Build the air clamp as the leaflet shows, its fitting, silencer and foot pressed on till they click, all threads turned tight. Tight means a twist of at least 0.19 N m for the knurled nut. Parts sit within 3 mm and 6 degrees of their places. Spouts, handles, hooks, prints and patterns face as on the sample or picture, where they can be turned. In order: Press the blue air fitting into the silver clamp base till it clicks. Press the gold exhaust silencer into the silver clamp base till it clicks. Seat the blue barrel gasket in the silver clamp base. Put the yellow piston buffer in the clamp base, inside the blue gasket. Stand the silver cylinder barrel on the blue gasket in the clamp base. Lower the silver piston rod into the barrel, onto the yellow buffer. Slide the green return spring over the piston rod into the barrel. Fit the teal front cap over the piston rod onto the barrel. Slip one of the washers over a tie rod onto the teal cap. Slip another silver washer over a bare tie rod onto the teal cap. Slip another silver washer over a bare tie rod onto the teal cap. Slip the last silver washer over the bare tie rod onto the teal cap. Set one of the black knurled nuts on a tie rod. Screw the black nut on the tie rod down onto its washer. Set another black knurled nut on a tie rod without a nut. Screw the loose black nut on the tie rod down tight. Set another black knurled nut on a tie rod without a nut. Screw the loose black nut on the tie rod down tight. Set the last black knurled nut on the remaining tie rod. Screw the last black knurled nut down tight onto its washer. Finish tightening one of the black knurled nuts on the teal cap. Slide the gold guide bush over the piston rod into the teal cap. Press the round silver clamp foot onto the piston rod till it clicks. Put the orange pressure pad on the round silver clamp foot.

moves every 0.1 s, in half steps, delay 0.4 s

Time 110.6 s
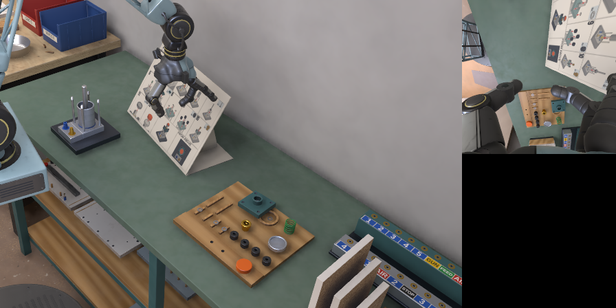C538 R481728596501600503581497559050t500458668i530624657m500531660r470624657e400590551

R605504438498508500500t500498499m500503501
R605504436498508500500t500502498r500501499
R605504436498508500500m500503501r500501499
R605504438500508500500
R602504439500508498500
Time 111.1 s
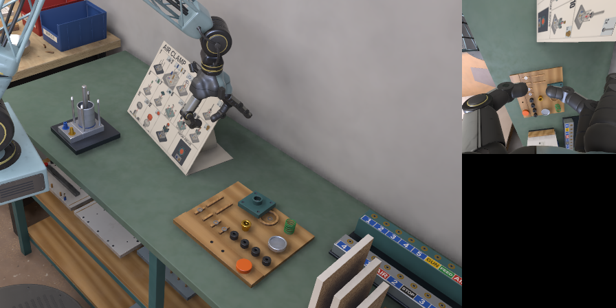C538 R507729581500600502584499554031t500467660i530623658m500522657r470623658e416596554

R602506439498508498500
R600508439498506500500
R600516441500506500500
R596526442500506500500
R589538445498508498500
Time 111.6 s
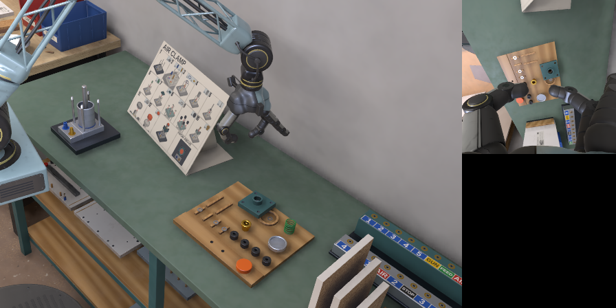C538 R533729565500600501588500548036t500469658i530625657m500528660r470623658e435607553

R582550451498506498500
R569564461500504498500
R558574467500504498500
R546582473
R535586481498502498500
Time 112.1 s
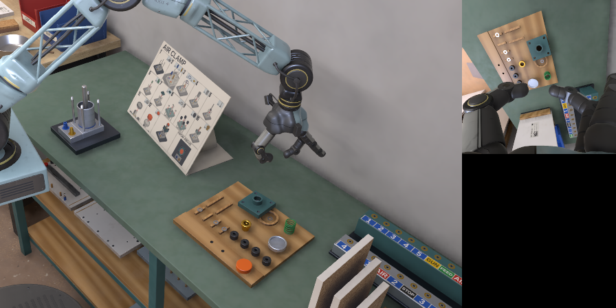C538 R557733550499600500591501542036t500469658i530625657m500528660r470623658e454621548

R523588488498502500500
R514588493
R509584494e504514529
R507580495500500498500e502510531
R504566499e496502530
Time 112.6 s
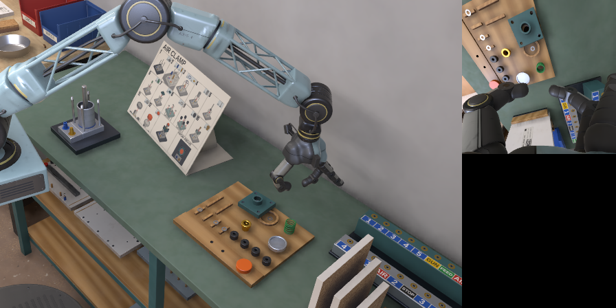C538 R570751542499600500592500540036t500469658i530625657m500528660r470623658e468638545

R502548498e492494527
R502526498
R502514498
hold
hold
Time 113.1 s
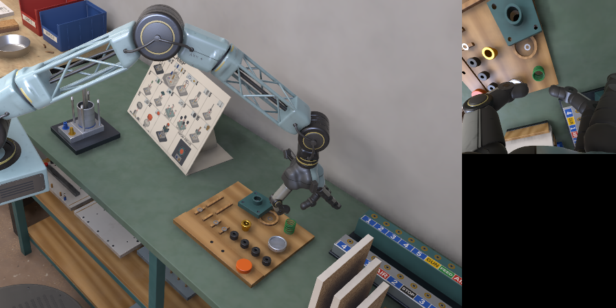C538 R572771541499600500592501539036t500469658i530625657m500528660r470623658e475648546

hold
hold
hold
R502506500
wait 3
R502512498
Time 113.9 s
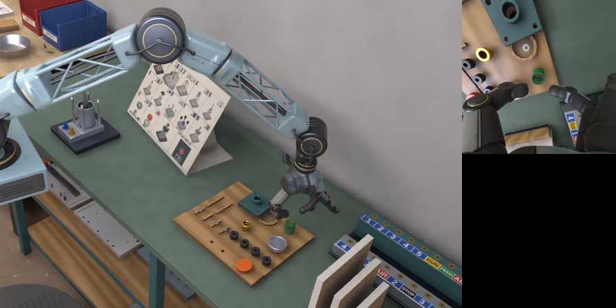C538 R572774541500600500592500539036t500469658i530625657m500528660r470623658e475649546

R502522498
R502532498
R502536498502500500500
R502532498
R502524498
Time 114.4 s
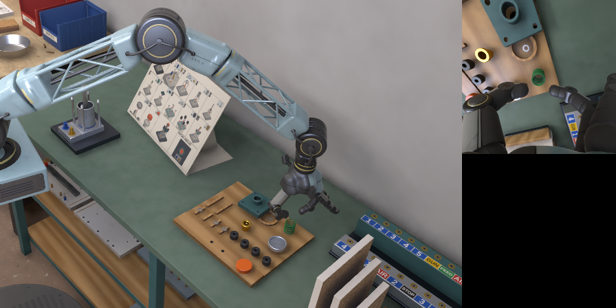C538 R572775541500600500592500539036t500469658i530625657m500528660r470623658e476650546

hold
hold
hold
R502504500
hold
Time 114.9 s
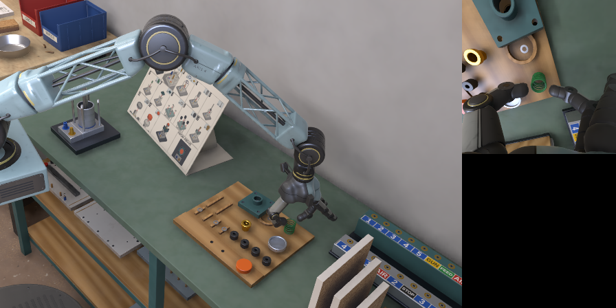C538 R572782541500600500592500539036t500469658i530625657m500528660r470623658e478653545

hold
R504504499t500502500m500498500r500501499
Rt500505500m500495500
R504506499
Rt500504500m500495500r500502498
Rt500503500m500495500
Rt500503500m500495500
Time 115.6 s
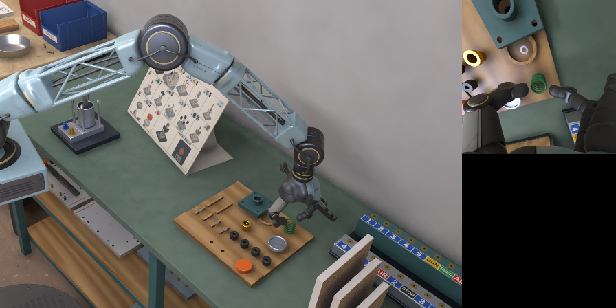C538 R572782541500600500592500539034t500470658i530625657m500527660r470623658e478653545

Rt500503500m500495500
Rt500500499i500499501m500497499r500502498
Rt500502498i500495504m500495497r500499501
R502496500t500504497i500493506m500492495r500495504
R500480500i500493506m500493496r500492507
R486462507500502500500t500506497i500492506m500491496r500491507
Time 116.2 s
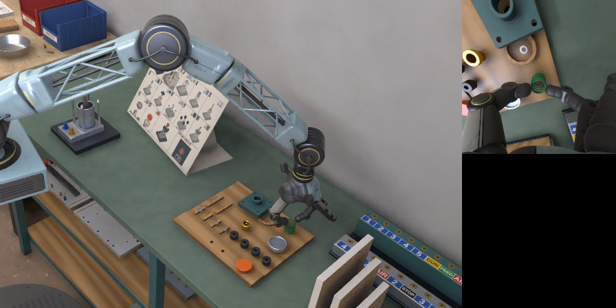C538 R572782541500600500592500539024t500474659i530625657m500521661r470622659e478654545

R465448521500508500500i500492506r500492506
R444444535500512500500i500492506r500493505
R428448544500516500500i500492505
R419458549500518502500i500492505r500497502
R414466552500518502500
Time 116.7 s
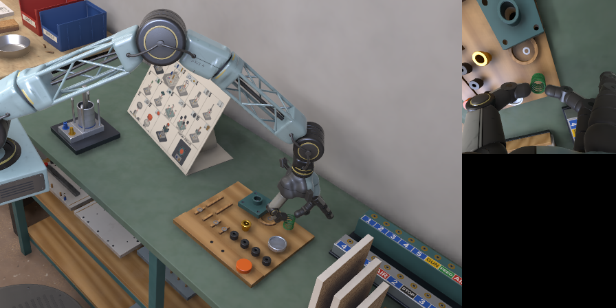C538 R570777542500600500592500538024t500473658i530615665m500521660r470613666e476650546

R409472555500518502500i500493504r500498501
R405474556500520502500
R404476558500520502500e405430566
R404478558500520502500i500497501r500497502
R404480558500520502500
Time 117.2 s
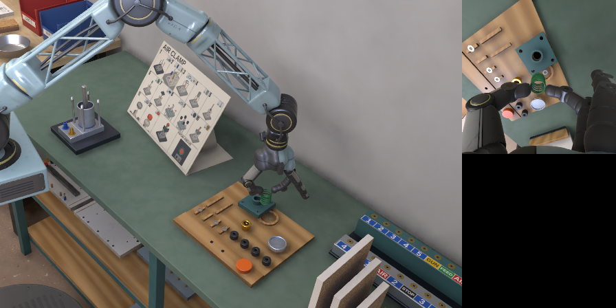C538 R550765554501600500597499524024t500474658i530605672m500521660r470608670e461631554

R402478557500520502500i500498501r500497502
R404478558500520502500i500497501r500499500
R404478560499520504500
R404478558499520504500
R404478558500520502500i500499500r500497501
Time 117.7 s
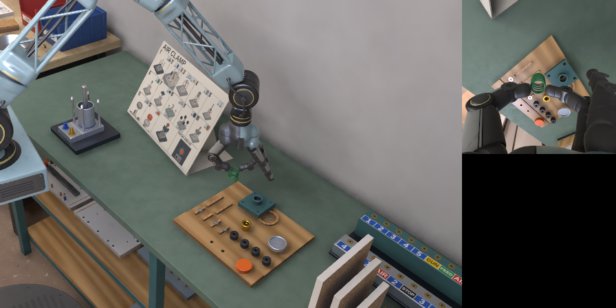C538 R525758569501600500600499506024t500474658i530598675m500521660r470604673e443615563

R404478558500520502500r500495502
R404480558502520502500
R404480558502518502500r500495502
R404480558500520502500
R404478558500520502500
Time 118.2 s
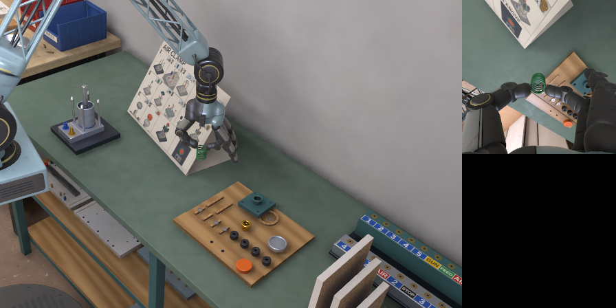C538 R500752585501600500599499488024t500474658i530595676m500521660r470601673e422604569

R404478558500520502500
R404478558500518502500
R404478558500520502500
R404480558500520502500
R404480558502520502500
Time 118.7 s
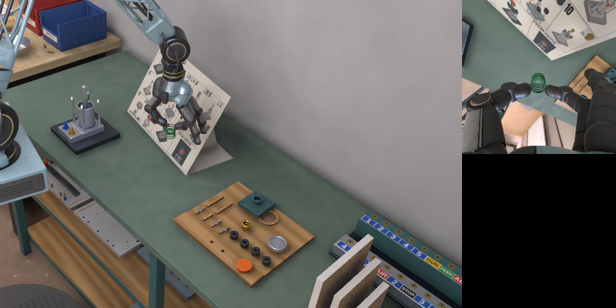C538 R475746600501600500596499470024t500474658i530595676m500521660r470596676e402596569

R404478558502520502500
R405478556502520502500
R405478556500520502500
R406480558500520502500
R407480556500518502500
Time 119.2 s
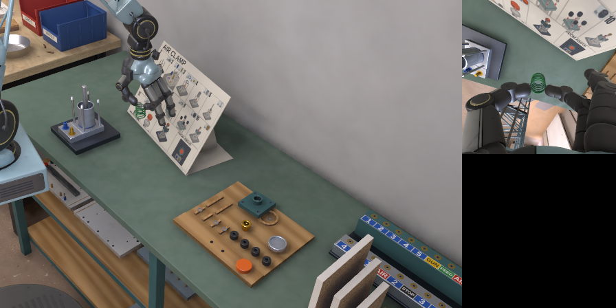C538 R449740615501600500589499454024t500474658i530595676m500521660r470596676e386590564

R409482555502518500500
R413484554502518500500e461504523
R416488552502518502500
R422494549500518502500
R432502541500516502500
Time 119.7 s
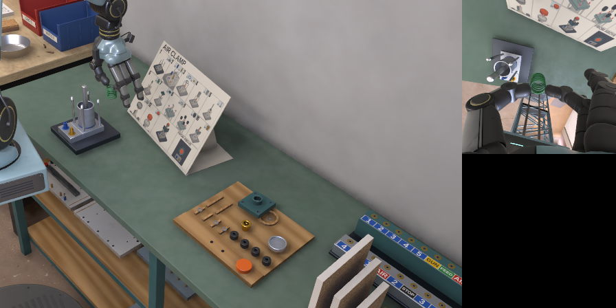C538 R424734630501600500580499439024t500474658i530595676m500521660r470596676e375587558

R451510529502510502500
R472518515502506502500
R493518507
hold
R502504498
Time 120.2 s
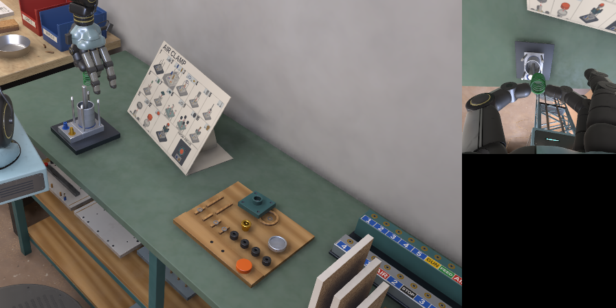C538 R404732643501600499569499428024t500474658i530595676m500521660r470596676e369587558

hold
hold
hold
hold
R504500499
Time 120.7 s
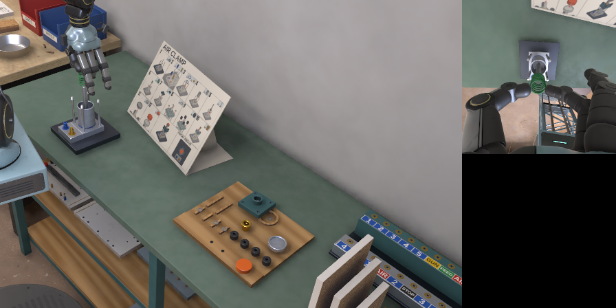C538 R401734644500600500568500427024t500474658i530595676m500521660r470596676e368587560

hold
hold
hold
hold
R502516498
R503532496
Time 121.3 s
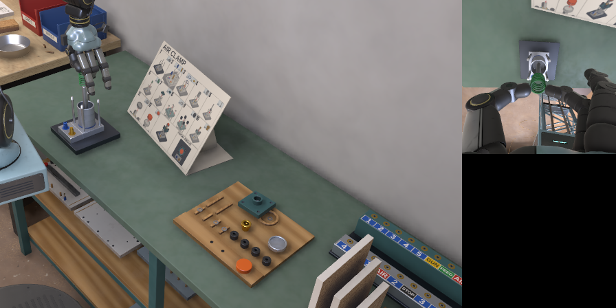C538 R402734644500600500568500427024t500474658i530595676m500521660r470596676e368587560

R504548499
R504556499
R502562498
R503562496
R503562496
R503560496
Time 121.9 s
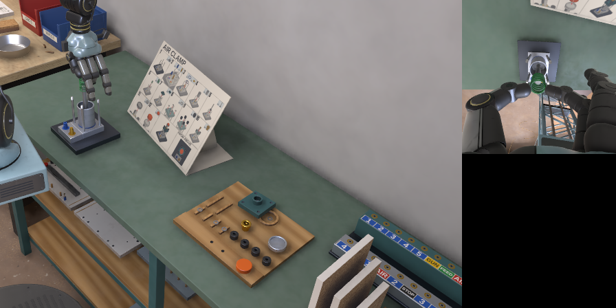C538 R402741644500600500568500427024t500474658i530595676m500521660r470596676e368589565

R502558498
R502552498
R504542499
R502528498
R503514496
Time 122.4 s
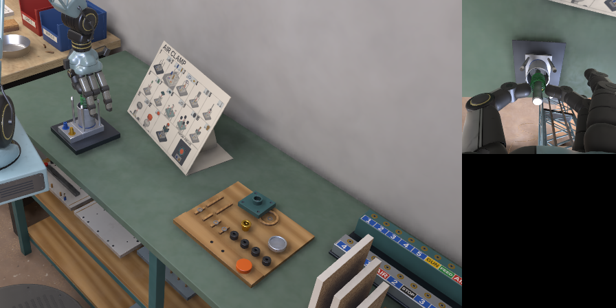C538 R401756644500600500568500427024t500474658i530595676m500521660r470596676e369593578

hold
hold
hold
hold
R502502498t500503499m500495498
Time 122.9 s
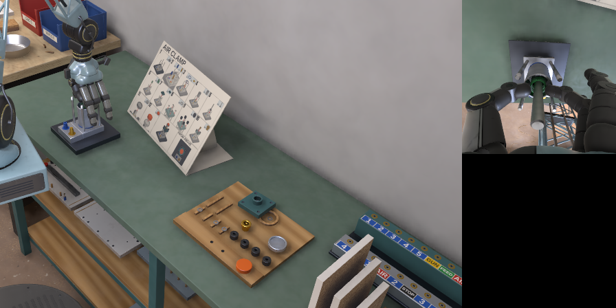C538 R401764644500600500568500427024t500474658i530595676m500521660r470596676e371597585

Rt500499500m500499500
Rm500501500
hold
Rt500498500m500502500
Rm500502500
Rt500496500m500503500
Rt500497500m500503500
R504492499t500497500m500504500
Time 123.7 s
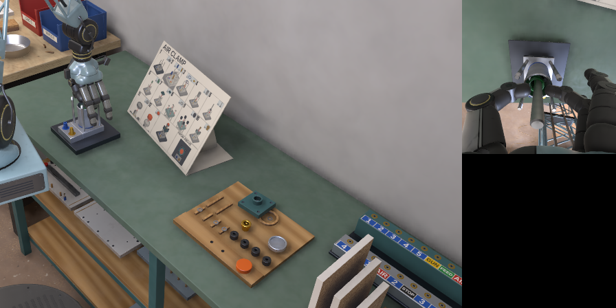C538 R401764644500600500568500427025t500473658i530595676m500521660r470596676e371597585

R504476499t500495500i500511494m500509500r500511494
R502452498t500495500i500520489m500509500r500517491
R503430496500500500500t500497500m500506500r500517490
R509414494i500514491m500502500r500515490
R521408488i500512491r500513490
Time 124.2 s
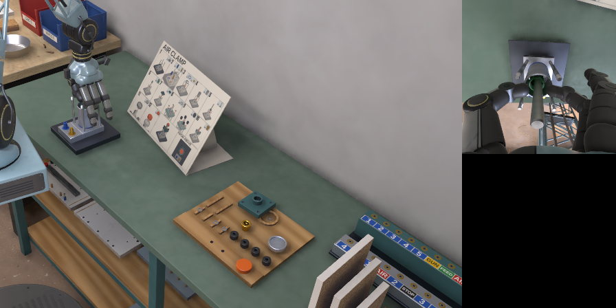C538 R401763644500600500568500427031t500470658i530595676m500525660r470596676e371597585

R544430476i500510492r500510492
R574466460500498500500r500507495
R598502449
R607522445
R606530442498498500500i500501499
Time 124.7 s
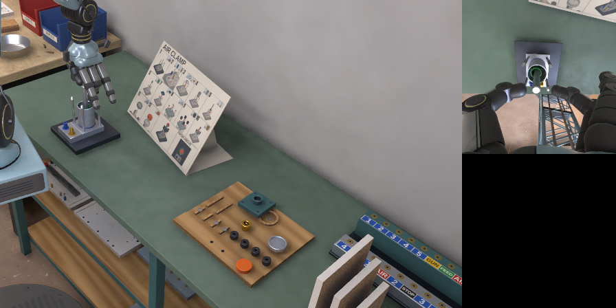C538 R403745643500600500568500427043t500466657i530617663m500532660r470618662e368590569

R606530440
R606528440
R606528442500498500500
R606530442
R606532442
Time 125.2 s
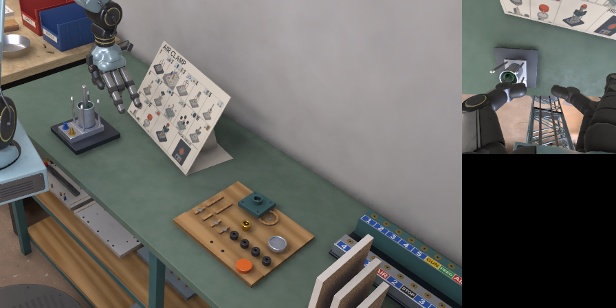C538 R425743631500600500569500428043t500466658i530624657m500532660r470625657e376589566

R606530442e541526547
R604530442500498498500
R604530442
R604530442
R604530442500498500500
